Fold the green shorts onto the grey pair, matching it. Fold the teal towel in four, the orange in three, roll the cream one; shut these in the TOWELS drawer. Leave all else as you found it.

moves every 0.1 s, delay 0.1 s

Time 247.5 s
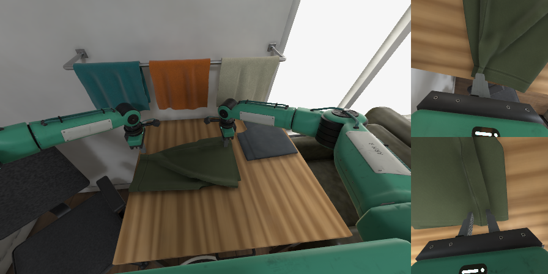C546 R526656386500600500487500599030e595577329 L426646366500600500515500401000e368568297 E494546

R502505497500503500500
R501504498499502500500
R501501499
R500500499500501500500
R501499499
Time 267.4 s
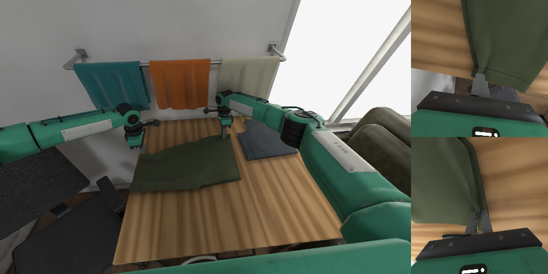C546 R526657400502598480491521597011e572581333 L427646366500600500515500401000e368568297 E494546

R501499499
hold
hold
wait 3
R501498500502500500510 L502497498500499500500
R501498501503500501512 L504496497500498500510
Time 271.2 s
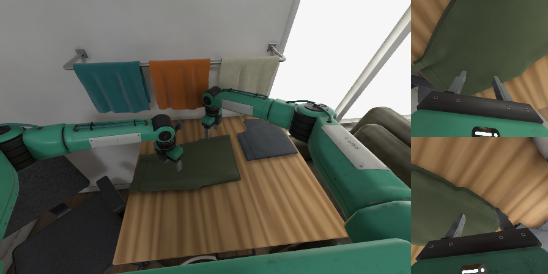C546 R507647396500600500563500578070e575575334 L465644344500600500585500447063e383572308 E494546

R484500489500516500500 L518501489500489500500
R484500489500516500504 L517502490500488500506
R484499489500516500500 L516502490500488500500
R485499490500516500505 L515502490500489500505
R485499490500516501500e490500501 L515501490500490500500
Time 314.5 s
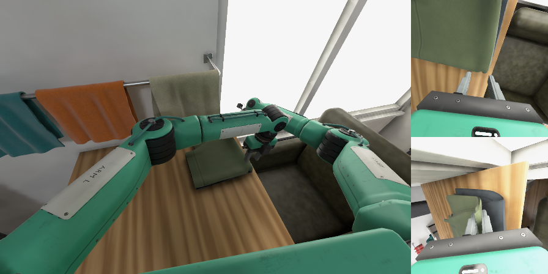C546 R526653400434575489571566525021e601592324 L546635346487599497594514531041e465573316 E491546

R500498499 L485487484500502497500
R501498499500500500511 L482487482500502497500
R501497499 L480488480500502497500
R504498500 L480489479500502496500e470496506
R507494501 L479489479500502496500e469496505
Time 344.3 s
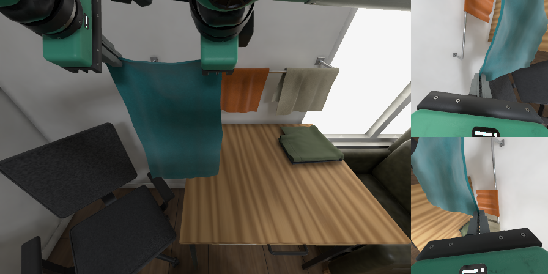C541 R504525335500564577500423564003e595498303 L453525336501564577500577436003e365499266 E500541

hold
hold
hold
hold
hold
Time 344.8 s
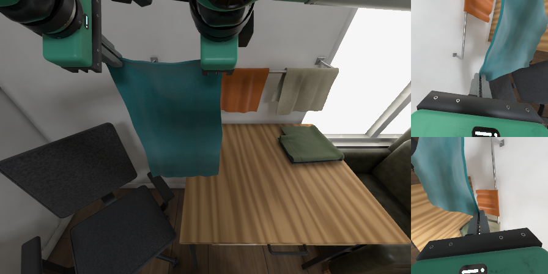C541 R504525335500564577500423564003e595498303 L453525336501564577500577436003e365499266 E500541

hold
hold
hold
R504502498 L504502498499500500500
R507504498499500501500 L507504497
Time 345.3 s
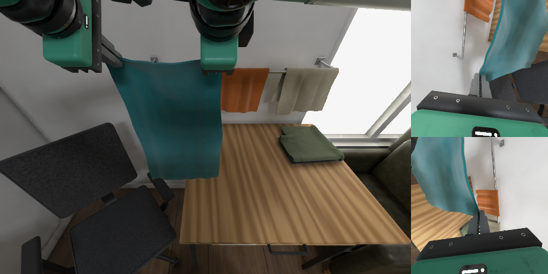C541 R505526335500564577500423564003e596499303 L454525336501565576500576435003e366498266 E500541

R510505497 L510505497499500501500e508493504
R511506497498500500500 L512506497e509492504
R513507496 L514507496499500500500
R514507496499500500500 L514508496498500500500
R514508496499500500500 L515509496
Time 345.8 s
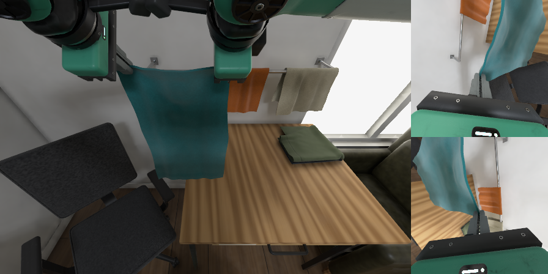C541 R510529334500565576500424565003e600501302 L459528335501566575500575434003e369495268 E500541

R516510496498500500500 L516510495499500500500
R517510496498500500500 L517510495499500500500
R518510496 L518511495498500500500
R518511496498500500500 L519511495e517491510
R518512496 L518512495499500500500e518491509
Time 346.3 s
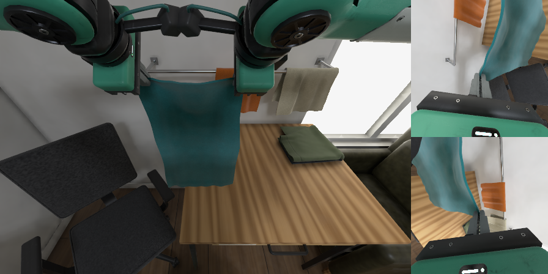C541 R519535332500567574500426567003e610507300 L468535333500568573499573432003e378490274 E500541

R518512495498501500500 L518512495498500500500e518492510
R518512495 L518512495
R518512496498500500500 L518512495
R517512496 L518513495499500500500
R517512496498500500500 L517513495498500500500
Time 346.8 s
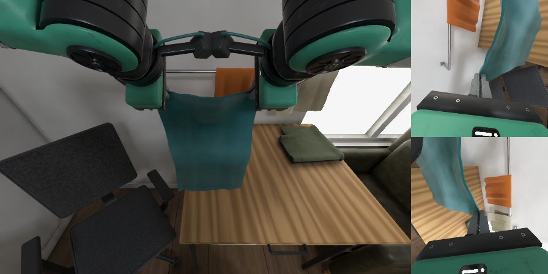C541 R528542330500570572501428570003e620513298 L478542331500569572500572431003e388486279 E500541

R516512496e517510492 L516513495
R514512496499500500500e516509492 L515513495498500500500
R513512496499500500500 L513513495
R513512496 L512512496
R511512497498500500500 L511512497499500500500
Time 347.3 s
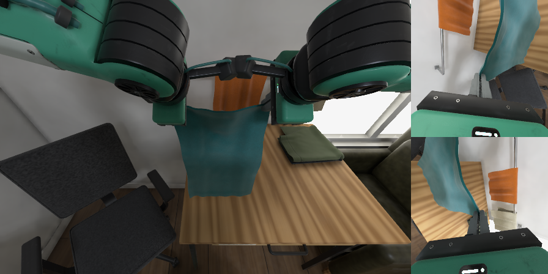C541 R536550329500571571501429571003e628519294 L486549329500571570499570429003e397484285 E500541

R509512497 L509512497
R507511497 L507512497
R504511498 L504511498499500499500e507501505
R501511500 L501510499
R500510501 L500510501
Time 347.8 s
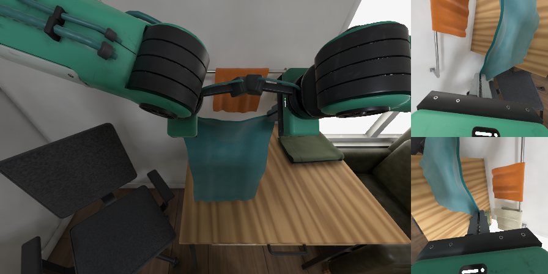C541 R539556328499572570501430572003e631523292 L489556329500572569500569428003e402484288 E500541

R500510502 L500511502
R500511502 L500512502
R500511502 L500511502
R500511502 L500511502
R500512503 L500512503
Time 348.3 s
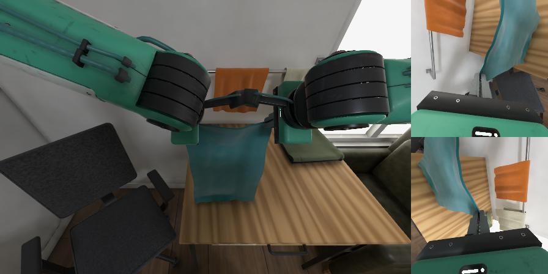C541 R540562330500572569501431572003e632526293 L490561330500572569500569428003e404486291 E500541

R499513506 L499514506
R499514509 L499514509
R499516511e500508504 L499515511e504507510
R499516512 L499516512e505508510
R499516514 L500517513
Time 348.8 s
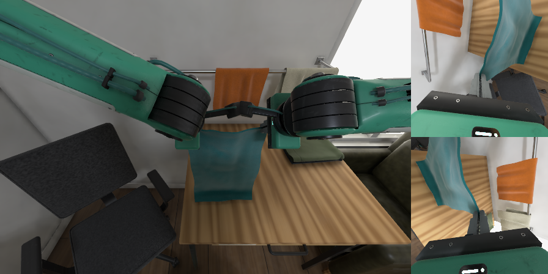C541 R540571336500572569501431572003e632532295 L490571336500572569500569428003e407490297 E500541

R499517515 L500518515
R499518517 L499518516
R499519517 L499519517
R499519518 L499519518
R499519519 L499519519
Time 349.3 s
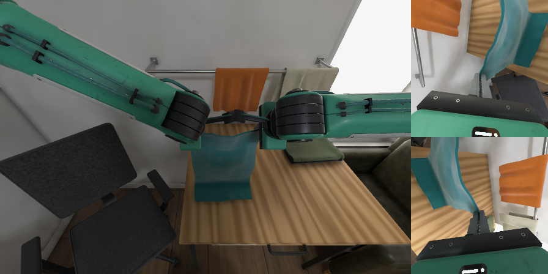C541 R540581345500572569501431572003e632539298 L490581345500572569500569428003e409497304 E500541

R499519520 L499519520e504514512
R498519520 L499520520
R499519520 L500519520
R499519520e495509506 L500519520500501500500
R499519520 L499519520
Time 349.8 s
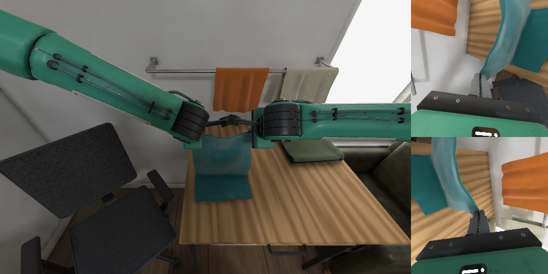C541 R540591356500572569501431572003e630544301 L490591356500572569500569428003e410503309 E500541

R499518520 L499519520
R499518520 L499518519
R499517519 L499517519
R499517518 L499516519e506514509
R498516518 L499516518e506512508
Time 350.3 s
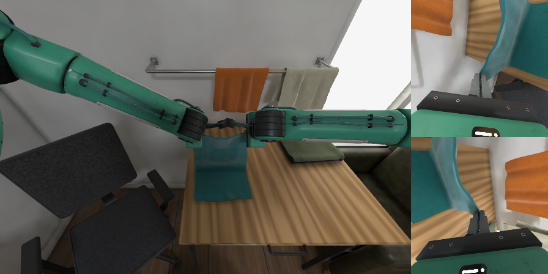C542 R540602368500572569501431572003e628551304 L490602368500572569499569428003e413513316 E500541

R499515517 L500515517
R499513516 L500515516
R499513515 L499513515
R499513514 L499512514
R499511512 L499511512
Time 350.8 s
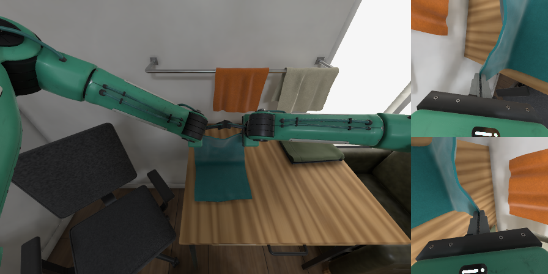C542 R540610377500572570501430572003e625555307 L490610377500572569499569428003e415520320 E500541

R499510511 L500510510
R499508509 L500508509
R499506507e495499504 L499506507
Re498499502 L499503503
R500499500
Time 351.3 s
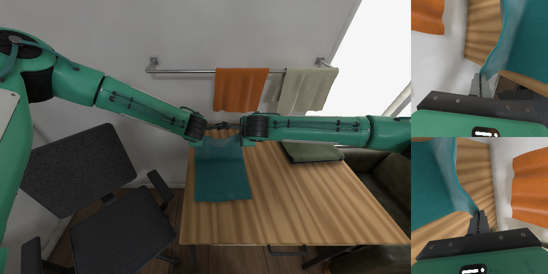C542 R540615382500572570501430572003e623557308 L490615382500572569499569428003e416524322 E500541

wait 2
R499499499
hold
R498499499 L498500499
R497499500
hold
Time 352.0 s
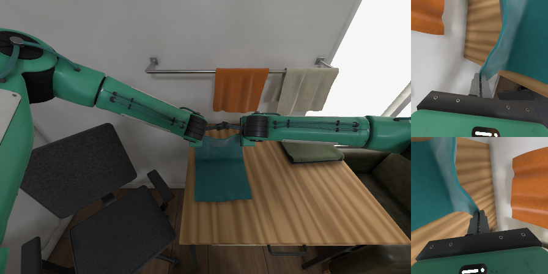C542 R540615382500572570501430572003e623557309 L490615382500572569499569428003e416524322 E500541

L499499499
hold
hold
R500502495 L499502496
R500505492 L500505492e496511503
R500507489 L500507489e493518504
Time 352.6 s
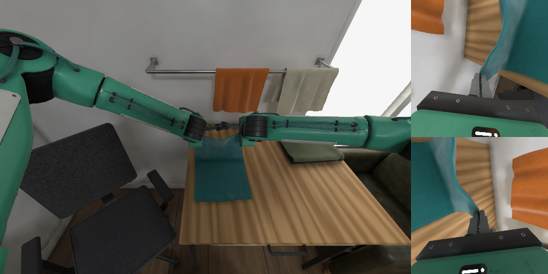C542 R539616381500572570501430572003e623558309 L489616381500572569499569428003e415526322 E500541

R500509488499500500500 L500509488e495517504
R500510486 L499510486
R501511484 L500511484
R501512482 L500512483500499500500
R501513482500499500500 L500513481
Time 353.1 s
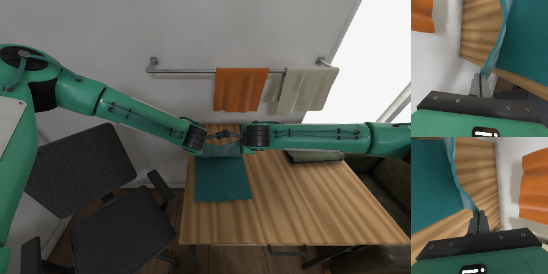C542 R540620375500572569501431572003e625560307 L490620375500572569499569428003e413530323 E500541

R501514482 L500514481
R501514481e501507498 L500515481500500499500
R500514481e500506499 L500515482
R500514482 L500515481
R500514482 L500513482500499500500e507510504
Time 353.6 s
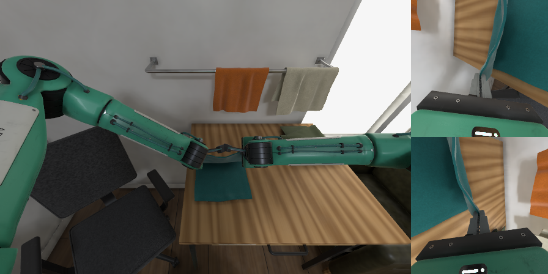C542 R540629365499572569500431572003e627565305 L490629365500572569500569428003e415537326 E500541

R501514483 L500513482e507508503
R501512483 L500513483
R501513483 L500513483501500500500
R500513483501499500500 L500513483
R500514483 L500515482
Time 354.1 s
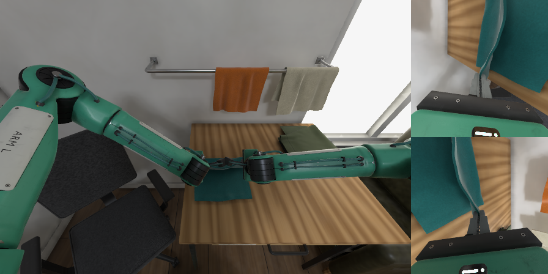C542 R541636356499572569500431572003e628570303 L490636356499571570501570429003e418542327 E500541

R500515482 L500515481
R500515482 L500515481
R500515482501500500500e498509499 L500515481501499500500
R500515482e499509499 L500515481e504523504
R500514482 L500515482e497528502
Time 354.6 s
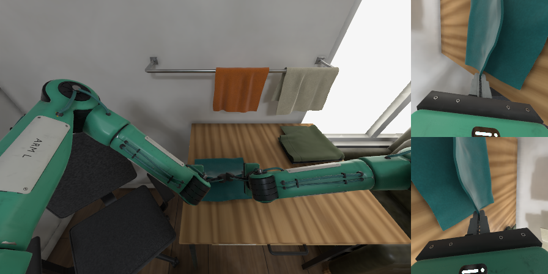C541 R541645347499571570499430571003e629576302 L491645347499571571501571429003e421552329 E500541

R500514483 L500514483e497528501
R499513484501499500500 L500513484501500499500e504520501
R500513485 L500513485
R500510487 L500510486501500500500
R500509488 L500509487
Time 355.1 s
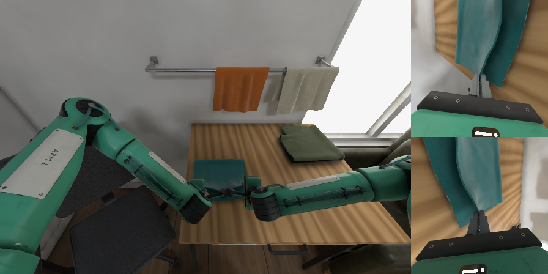C542 R542651340498570571499429570003e629581300 L491651339499570571502571430003e422560329 E500541

R499508489501500499500 L500509489e502516499
R499506492 L499506492e498515498
R499504495 L499503495e497511498
Le499504499
hold
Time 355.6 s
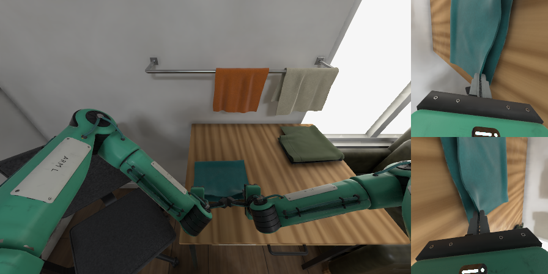C541 R542657335498570572498428570003e628585300 L491657335499570572501572430003e423568329 E500541

hold
hold
R501499499 L500500499501499500500
R502500498 L501501498
R503502498501500500500 L502502498
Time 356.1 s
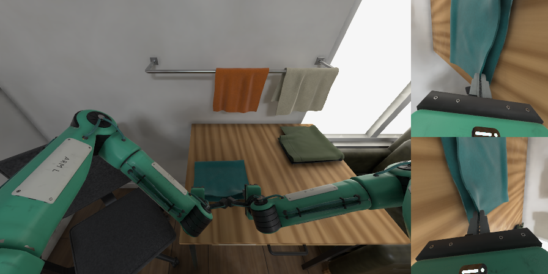C541 R542657335499570572498428570003e629585299 L492657335498569572502572431003e424569329 E500541

R504502498 L502502498
R504502498501500500500 L502502497501501500500
R504502498 L502502497
R503502498501500500500 L502501498
R502501498501500500510 L501501498501499500510
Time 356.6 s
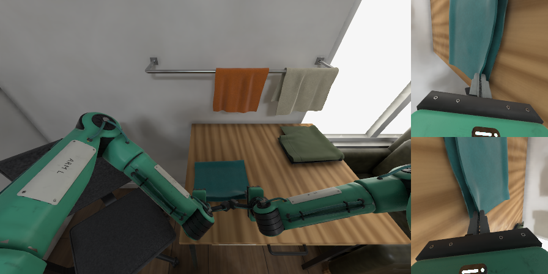C541 R544658335498569573498427569003e630586297 L493658334498568573501573432003e425570329 E500541

R501500498501500500505 L500500499501499499506
R500498499 L499499499500500499500
R499498499500500500500
L499499499500500500497
hold
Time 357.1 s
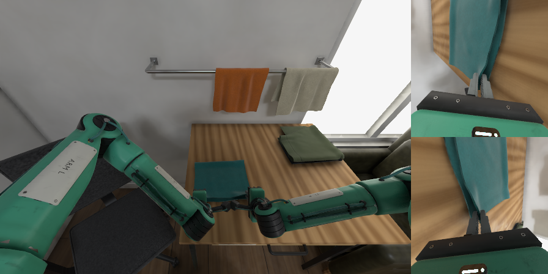C541 R545658334498568573499427568006e631586297 L493658334498568573502573432003e426571329 E500541

R500499500500500500508 L500499499500500500511
hold
R499498499 L499499499
R499498496 L499499496
R499498493 L499498493
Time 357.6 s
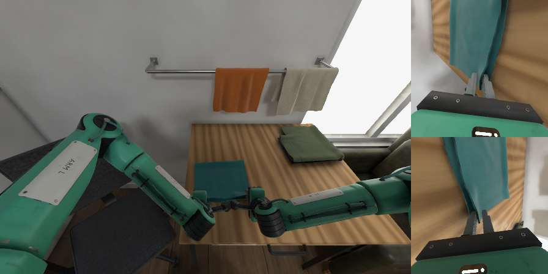C541 R545658334498568573499427568014e631586296 L493658333498568573502573432014e426571329 E500541

R500498489499500500500 L499498489499500500500
R500498487 L500498487
R499498486499500500500 L500499486499500500500
R499498486 L500499487499500500500
R500498486499500500500e500500500 L499498487e504501500
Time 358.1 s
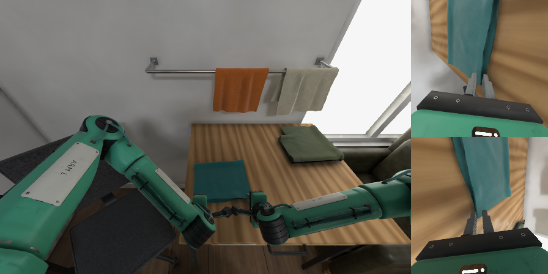C541 R545657328498569572499428569014e632587295 L493658327498569572502572431014e427573329 E500541

R500499487 L499498487499500500500e506500500
R500498489499500500500 L500498488
R500498491498500500505 L500498490498500500505
R500496494496500499500 L499496493496500500500
R500492496494500499507 L497492496494500500500
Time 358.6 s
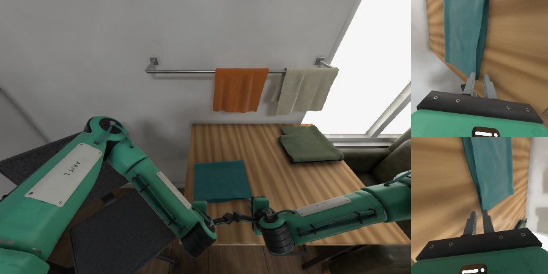C541 R545657323498572569499431572019e632587295 L493657322498572569502569428019e428573329 E500541

R501489497493500500500 L497489497493500499500
R501487497492500500500 L497487497492500499505
R502486496491500499500 L497486497491500500500
R502485496491500499505 L496485497491500500503
R502486497491500500500 L496486497492500500500
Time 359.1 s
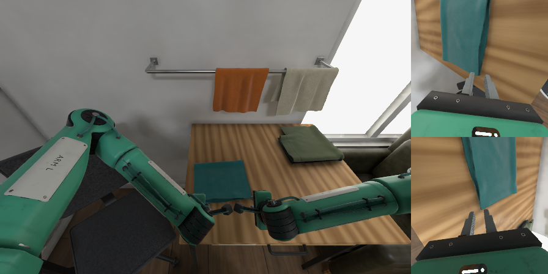C541 R547650322499582558498442582027e635579294 L492650321499582558502558418027e420566329 E500541

R502486498492500500503 L497487497492500500503
R502489497492500499500 L498489497492500500500
R501491497493500499500 L498491497493500500500
hold
hold
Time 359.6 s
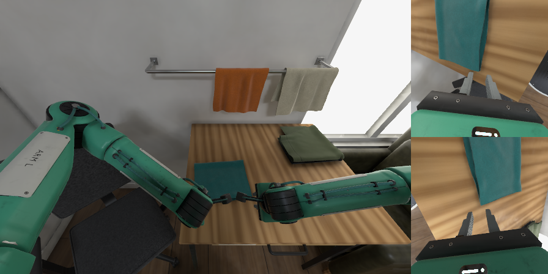C541 R548645321499588547498453588030e637573294 L491645320499588547502547412030e415561328 E500541

L499499499
L499499499
B499499500
B492495500
B481486501
B468477501
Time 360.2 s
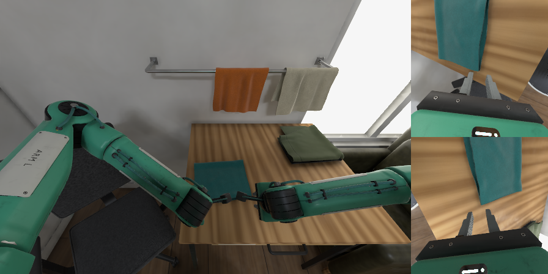C542 R548645320499588547498453588030e639573291 L492645319499588547502547412030e417560325 E500541

B460472501
B458470501
B462473501
B471480501
B484489500
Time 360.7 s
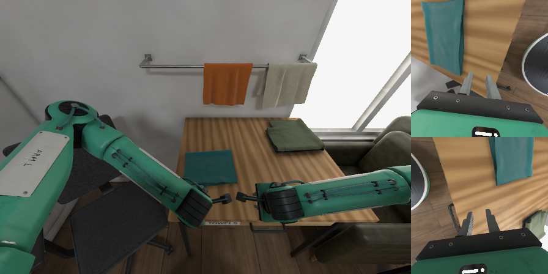C541 R547645321499588547498453588030e637573294 L491645320498588548502548412030e414561328 E500541

hold
hold
hold
hold
L501498497500499500503
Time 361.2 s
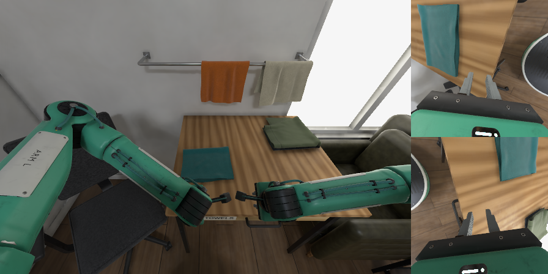C542 R548645321499588547498453588030e637573293 L491645320499588547502547412030e415561328 E500541

R502502495502500500500 L499499502499496499500
R505506492503501500503 L498500507497493498503
R508508488503501500500 L498500509496492497500
R511509485504501500500 L498499510496491497500
R512511484505501500500 L498499512496490497500
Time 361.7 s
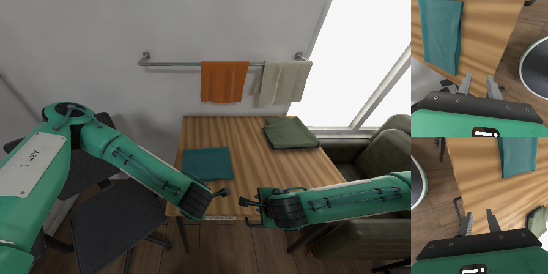C541 R550648317499586550499450586033e640576289 L491645323497590543513543411035e411562327 E500541

R512512483505501500500 L499499514495489497505
R511513485505501500500 L498499515495489497500
R509514487505501500500 L498499516495488497500
R506513490506501500500 L498499517495488497500
R504513492507500500500 L498499519495488497505
